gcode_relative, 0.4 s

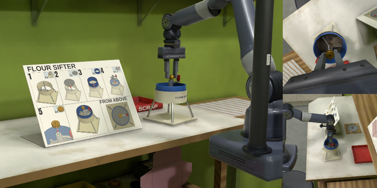R 512 98 195, 0 0 -100, 2 100 0, 29. Base. Camera -968 1071 408, 86 -48 -16, -49 -87 1

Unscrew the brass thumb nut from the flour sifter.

G91 G1 X0.0 Y0.0 Z0.0 A0.1 B0.0 C0.1 S43.7
